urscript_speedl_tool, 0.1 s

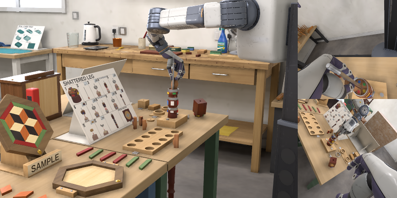R 495 217 2146, 0 100 0, -100 0 -5, 43, tips 15 7 124, 15 87 126, 6 44 74, -10 40 66, -22 39 59. L 131 371 2022, -4 98 -17, -99 -6 -11, 8, tips 16 -34 124, 24 -52 125, 6 -63 125, -10 -43 56, -22 -42 51. Base. Camera 587, 0 23 97, 100 0 0

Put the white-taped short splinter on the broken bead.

speedl(in_tool([0.000, 0.000, 0.000, 0.00, 0.00, 0.00]), a=5) # right
rq_move(140) # right
set_thumb([0.000, 0.000, 0.000]) # right
set_index([0.000, 0.000, 0.000]) # right
set_middle([0.000, 0.000, 0.000]) # right
set_ring([0.000, 0.000, 0.000]) # right
set_little([0.000, 0.000, 0.000]) # right
speedl(in_tool([0.003, -0.004, -0.018, 0.00, 0.00, 0.00]), a=5) # left
rq_move(255) # left
set_thumb([0.000, 0.000, 0.000]) # left
set_index([0.000, 0.000, 0.000]) # left
set_middle([0.000, 0.000, 0.000]) # left
set_ring([0.000, 0.000, 0.000]) # left
set_little([0.000, 0.000, 0.000]) # left
set_base([0.000, 0.000, 0.00])
